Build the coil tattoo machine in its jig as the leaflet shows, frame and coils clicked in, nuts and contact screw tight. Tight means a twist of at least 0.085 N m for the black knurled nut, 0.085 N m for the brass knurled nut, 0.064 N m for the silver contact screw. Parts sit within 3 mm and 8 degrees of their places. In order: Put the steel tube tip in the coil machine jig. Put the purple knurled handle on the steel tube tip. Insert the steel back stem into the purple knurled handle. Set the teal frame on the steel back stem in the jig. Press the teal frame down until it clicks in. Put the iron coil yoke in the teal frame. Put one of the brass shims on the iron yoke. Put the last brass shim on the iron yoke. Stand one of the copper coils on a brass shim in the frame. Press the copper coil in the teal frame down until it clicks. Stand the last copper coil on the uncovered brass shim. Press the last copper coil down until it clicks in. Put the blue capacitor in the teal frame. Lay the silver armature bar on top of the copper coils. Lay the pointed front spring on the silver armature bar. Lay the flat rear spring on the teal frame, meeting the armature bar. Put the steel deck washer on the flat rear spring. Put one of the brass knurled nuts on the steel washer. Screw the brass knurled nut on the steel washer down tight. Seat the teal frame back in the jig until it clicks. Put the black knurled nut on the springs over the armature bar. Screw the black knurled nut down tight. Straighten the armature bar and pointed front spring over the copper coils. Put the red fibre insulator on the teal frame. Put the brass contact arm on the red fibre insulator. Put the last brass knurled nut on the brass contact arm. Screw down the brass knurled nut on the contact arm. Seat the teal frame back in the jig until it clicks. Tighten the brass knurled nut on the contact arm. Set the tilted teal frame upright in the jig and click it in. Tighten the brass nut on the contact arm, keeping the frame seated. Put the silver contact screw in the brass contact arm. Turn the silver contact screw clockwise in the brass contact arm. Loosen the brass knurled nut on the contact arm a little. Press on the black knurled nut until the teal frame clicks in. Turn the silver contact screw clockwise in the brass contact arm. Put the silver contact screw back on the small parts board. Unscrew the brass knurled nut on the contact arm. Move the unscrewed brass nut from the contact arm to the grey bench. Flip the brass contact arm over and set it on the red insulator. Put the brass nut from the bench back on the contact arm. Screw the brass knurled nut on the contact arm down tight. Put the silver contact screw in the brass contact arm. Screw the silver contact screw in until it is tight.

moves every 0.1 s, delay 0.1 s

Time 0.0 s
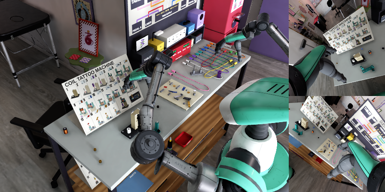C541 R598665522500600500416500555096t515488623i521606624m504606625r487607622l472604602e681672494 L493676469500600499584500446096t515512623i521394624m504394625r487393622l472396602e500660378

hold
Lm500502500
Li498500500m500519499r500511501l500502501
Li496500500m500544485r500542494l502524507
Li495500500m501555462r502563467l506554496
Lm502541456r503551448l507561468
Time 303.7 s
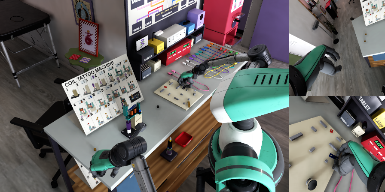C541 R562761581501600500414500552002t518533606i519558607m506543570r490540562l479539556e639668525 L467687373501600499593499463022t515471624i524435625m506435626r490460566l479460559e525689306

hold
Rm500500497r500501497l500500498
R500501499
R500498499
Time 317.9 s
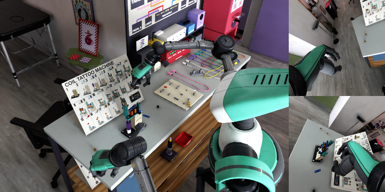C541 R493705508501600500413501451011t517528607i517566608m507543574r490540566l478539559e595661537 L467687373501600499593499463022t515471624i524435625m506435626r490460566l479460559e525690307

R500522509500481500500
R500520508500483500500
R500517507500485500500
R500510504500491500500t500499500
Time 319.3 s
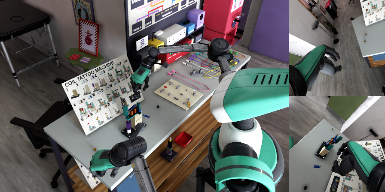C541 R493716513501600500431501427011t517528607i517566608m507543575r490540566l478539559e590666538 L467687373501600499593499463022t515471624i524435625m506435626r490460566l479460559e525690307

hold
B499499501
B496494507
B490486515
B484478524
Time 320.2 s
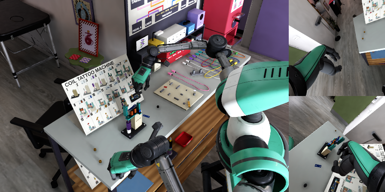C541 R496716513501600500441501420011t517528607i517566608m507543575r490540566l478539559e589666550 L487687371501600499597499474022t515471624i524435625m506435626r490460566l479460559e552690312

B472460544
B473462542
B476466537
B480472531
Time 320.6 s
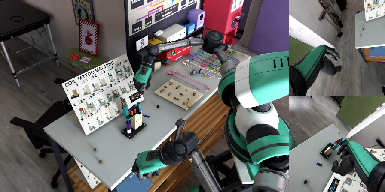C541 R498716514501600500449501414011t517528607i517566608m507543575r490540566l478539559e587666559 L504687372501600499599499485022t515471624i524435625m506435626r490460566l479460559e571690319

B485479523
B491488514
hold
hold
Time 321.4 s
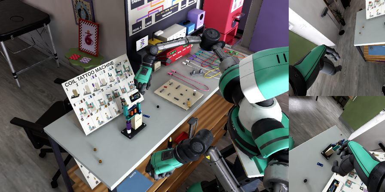C541 R498716514501600500454501411011t517528607i517566608m507543575r490540566l478539559e585666565 L512688373501600500600499490022t515471624i524435625m506435626r490460566l479460559e586690325

R501522500
R501535500
R500542501
R501548502
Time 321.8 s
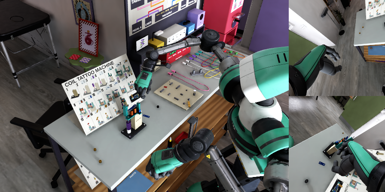C541 R499726515501600500454501411011t517528607i517566608m507543575r490540566l478539559e584668566 L513687373501600499600499490022t515471624i524435625m506435626r490460566l479460559e586690325

R502550501
R502548501499501501500
R501545501
R501538501
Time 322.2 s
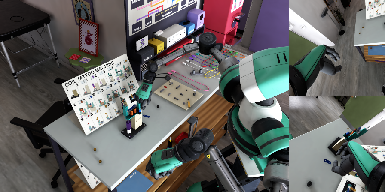C541 R500748515501600500454500411011t517528607i517566608m507543575r490540566l478539559e582673566 L513687373501600499600499490022t515471624i524435625m506435626r490460566l479460559e586690325

R501530501
R501517500
hold
hold
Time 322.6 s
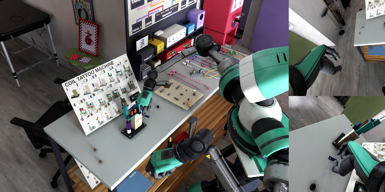C541 R500756515501600500454500411011t517528607i517566608m507543575r490540566l478539559e580675566 L512687373501600499600499490022t515471624i524435625m506435626r490460566l479460559e586690325

hold
hold
R500508501500501500500
R500516501
R500519501
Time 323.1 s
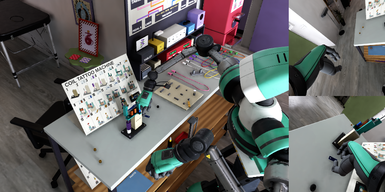C541 R500758515501600500453500412011t517528607i517566608m507543575r490540566l478539559e580675566 L513687373501600499600499490022t515471624i524435625m506435626r490460566l479460559e586690325

R500515500
R500508500
hold
R500500500
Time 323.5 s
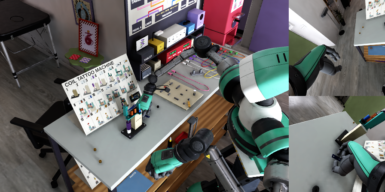C541 R500763516501600500453500412011t517528607i517566608m507543575r490540566l478539559e578677565 L512687373501600499600499490022t515471624i524435625m506435626r490460566l479460559e586690325

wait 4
R500501500
hold
hold
Rt500501500
Rt500505500i500496501
hold
Ri500495500
Rt500502500i500495500
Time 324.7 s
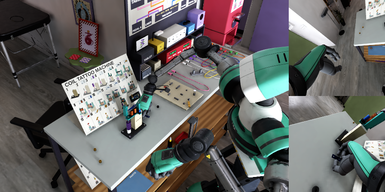C541 R500763515501600500453500412007t517531607i518563608m507543575r490540566l478539559e578677565 L513687373501600499600499490022t515471624i524435625m506435626r490460566l479460559e586690325

Ri500495500
Rt500502500i500495500
Ri500498500
Rt500501499i500498499m500500499
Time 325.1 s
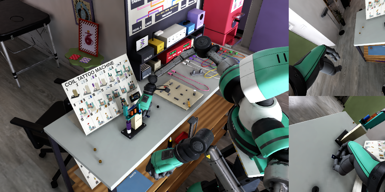C541 R500763515501600500453500412002t517533607i518558608m507543575r490540566l478539559e578677565 L513687373501600499600499490022t515471624i524435625m506435626r490460566l479460559e586690325

Rt501502498i501497498m500500497r500500497l501500497
hold
Rt501504498i501496498m500500497r500500497
Ri500496499m500500497r500500497l500500498
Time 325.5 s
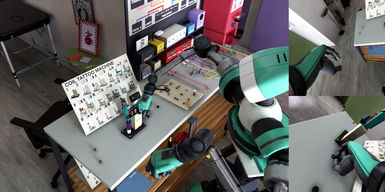C541 R500763516501600500453500412002t518533606i519558607m507543572r490540563l479539557e578677565 L513687373501600499600499490022t515471624i524435625m506435626r490460566l479460559e586690325

Rm500500497l500500498
Rm500500497r500500497l500501498
hold
Rt500503498m500500497r500501498l500501498
hold
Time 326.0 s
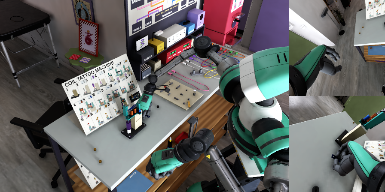C541 R500763515501600500453500412002t518533607i518558608m507543566r490541559l478540553e578677565 L513687373501600499600499490022t515471624i524435625m506435626r490460566l479460559e586690325

hold
R500498500m500501499r500501499
R500495500
R500491500
R500489500
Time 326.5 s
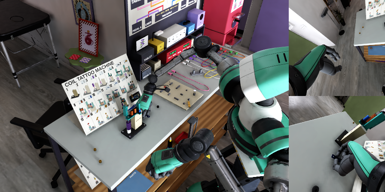C541 R500762516501600500453500412003t518533606i518558608m507544565r490542558l478541553e578677565 L512687373501600499600499490022t515471624i524435625m506435626r490460566l479460559e586690325

R500485500
R501484500
R500488500
hold
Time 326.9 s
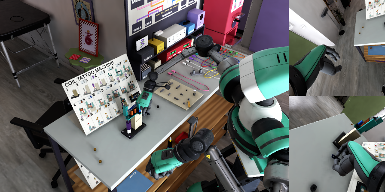C541 R500757515500600500453500412003t518533606i518558608m507544565r490542558l478541553e580675566 L513687373501600499600499490022t515471624i524435625m506435626r490460566l479460559e586690325

hold
hold
R500488500
R500475500t499503499i501495497
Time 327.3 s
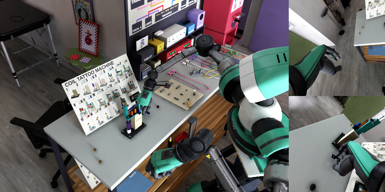C541 R500756515501600500453500412003t518533606i518558608m507544565r490542558l478541553e580675566 L512687373501600499600499490022t515471624i524435625m506435626r490460566l479460559e586690325

R500463499
R501459499
R500457499t501503498i501497499
R500457499t501502499i500499500
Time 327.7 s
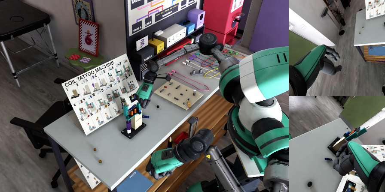C541 R500741515500600500453500412000t517536606i519554606m507544565r490542558l478541553e583673567 L513687373501600499600499490022t515471624i524435625m506435626r490460566l479460559e586690325

R500458499501499500500t500500501i499500502m499499509r500499508l501498507
R500472499t500503502i500497502
hold
Rt500504500
